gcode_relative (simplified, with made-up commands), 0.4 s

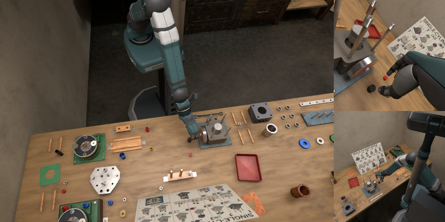R 20 578 95, 0 5 -100, -4 100 5, 20, tips 15 22 124, 15 71 125, 6 44 74. Base. Camera 277 893 1014, -19 -46 -87, -92 39 -1

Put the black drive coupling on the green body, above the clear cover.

G91 G1 X1.2 Y0.7 Z-63.7
